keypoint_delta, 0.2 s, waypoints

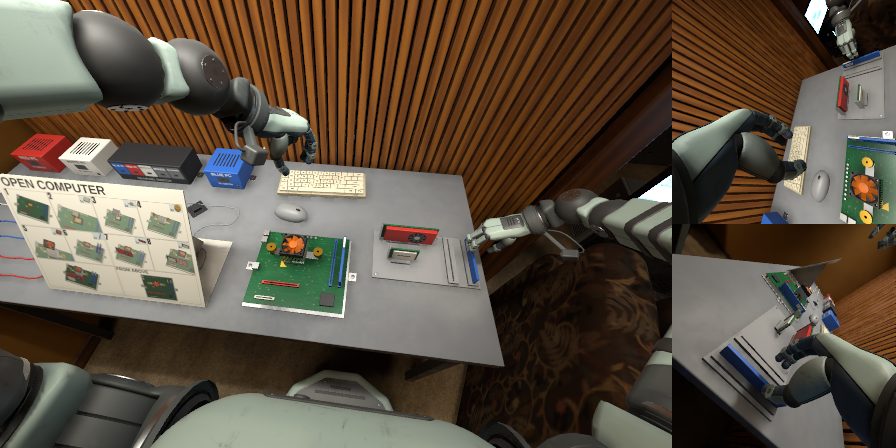R 366 571 331, -10 100 1, -99 -10 11, 34, tips 13 16 104, 20 63 106, 5 63 105, -8 33 55. L -70 307 348, 1 100 4, -71 4 -70, 32, tips 13 -17 104, 20 -62 105, 5 -62 105, -8 -34 55. Base. Head 7 54. Camera 650, 0 81 58, 100 0 0

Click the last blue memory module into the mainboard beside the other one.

R498500501504500500495500501t500500500i500499500m500500500r500500499 L500500500503500503497500497t500500500i500499500m499499499r500500500 B500500500
